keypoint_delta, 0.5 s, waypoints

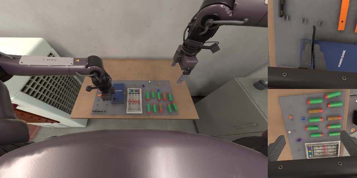R 223 351 320, 0 100 0, 0 0 -100, 110. L -156 551 268, 2 100 -1, -7 1 100, 4. Base. Head 0 58. Camera 619, 0 85 53, 100 0 0

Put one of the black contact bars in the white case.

R501500499 L620500550510500498507500506 B500500500
